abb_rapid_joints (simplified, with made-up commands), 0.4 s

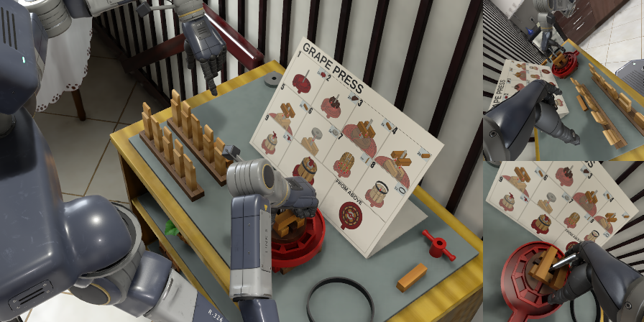R joints 49 57 -76 114 34 -90 48, 486 -160 124, -1 0 -100, 100 2 -1, 62, tips 15 -6 124, 15 99 125, 6 44 74, -10 40 66, -21 39 60. L joints 49 89 -77 70 119 -88 -69, 516 215 214, 0 0 -100, 4 100 0, 66, tips 15 9 124, 15 -101 125, 6 -43 74, -10 -40 66, -21 -39 60. Torso joints 601. Base. Camera -27 -725 1143, 38 55 -75, 82 -57 0
T_ROB_R: MoveAbsJ [48.7,56.9,-76.2,113.6,33.8,-89.8,47.6], v10, fine, tool0;
T_ROB_R: g_MoveTo 62.3;
T_ROB_R: Set_thumb [14.8,-5.8,124.3];
T_ROB_R: Set_index [14.5,99.5,125.1];
T_ROB_R: Set_middle [6.4,43.5,74.4];
T_ROB_R: Set_ring [-9.9,40.2,66.2];
T_ROB_R: Set_little [-21.4,39.1,59.7];
T_ROB_L: MoveAbsJ [48.8,88.8,-77.2,69.9,119.1,-88.4,-68.8], v10, fine, tool0;
T_ROB_L: g_MoveTo 66.1;
T_ROB_L: Set_thumb [15.1,8.8,124.0];
T_ROB_L: Set_index [14.9,-101.2,125.2];
T_ROB_L: Set_middle [6.5,-43.5,74.5];
T_ROB_L: Set_ring [-9.8,-40.2,66.0];
T_ROB_L: Set_little [-21.4,-39.4,59.8];
Set_torso [600.6];
Set_base [0.0,0.0,0.0];

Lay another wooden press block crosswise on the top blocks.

T_ROB_R: MoveAbsJ [48.0,58.0,-74.8,113.9,35.1,-91.0,47.7], v20, fine, tool0;
T_ROB_R: g_MoveTo 65.3;
T_ROB_R: Set_thumb [14.8,-8.8,124.3];
T_ROB_R: Set_index [14.5,102.5,125.0];
T_ROB_R: Set_middle [6.4,43.5,74.5];
T_ROB_R: Set_ring [-9.9,40.2,65.9];
T_ROB_R: Set_little [-20.8,39.3,59.1];
T_ROB_L: MoveAbsJ [48.2,88.4,-77.6,70.1,118.7,-88.0,-68.1], v10, fine, tool0;
T_ROB_L: g_MoveTo 66.0;
T_ROB_L: Set_thumb [15.2,8.8,124.5];
T_ROB_L: Set_index [15.5,-102.7,125.2];
T_ROB_L: Set_middle [6.5,-43.5,74.6];
T_ROB_L: Set_ring [-9.9,-40.4,65.6];
T_ROB_L: Set_little [-21.0,-39.4,59.5];
Set_base [-0.2,0.1,0.0];
